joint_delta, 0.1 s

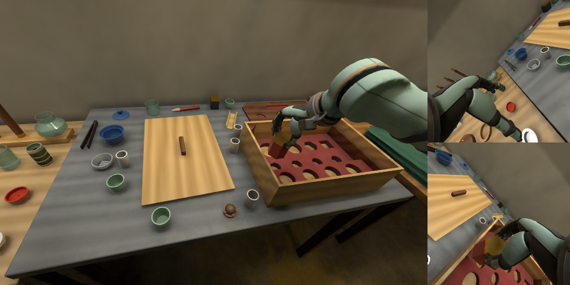R joints 61 88 -21 124 104 -98 81, 521 -291 184, 0 0 -100, 100 4 0, 38, tips 13 14 104, 18 64 105, 3 65 105. L joints 41 92 -1 118 107 -93 68, 520 358 190, 0 -1 -100, -100 0 0, 81, tips 13 10 103, 18 -89 104, 3 -90 105. Torso joints 120. Base. Head -14 26. Camera 241 -23 466, 70 -22 -68, -24 -97 8

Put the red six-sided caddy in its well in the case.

R469515496450452480569485t501514497i500491498m500495499 L501502500500502499500500 T499 B500500500
